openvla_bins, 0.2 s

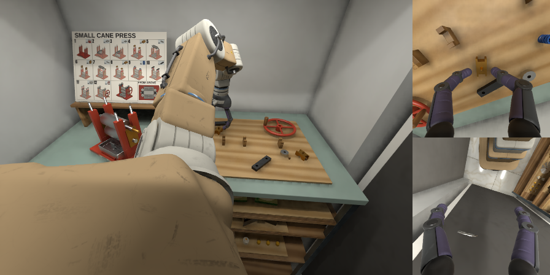R 348 292 -94, 0 81 59, -17 -58 79, 126, tips 0 -74 146, 0 74 147. L 57 -55 800, 0 81 59, -86 -30 41, 36, tips 0 26 146, 0 -26 147. Base. Head 80 36. Camera 479, 0 -81 -59

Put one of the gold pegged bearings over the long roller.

128 128 128 128 128 128 255 128 128 128 128 128 128 128 135 132 128 128 128 73 128 128 128 128 128 128 128 128 128 128 128
